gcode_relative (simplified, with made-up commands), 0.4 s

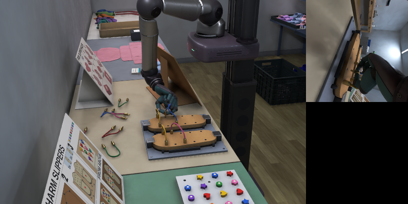R 310 225 58, 32 73 -60, -90 43 3, 0, tips 16 35 106, 19 54 109, 6 45 63, -10 42 56, -22 42 51. Base. Camera 495 1451 689, -10 -90 -42, -99 13 -4

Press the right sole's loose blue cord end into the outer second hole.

G91 G1 X-0.1 Y-8.0 Z-1.2 A11.0 B-3.0 C-0.9 S0.0
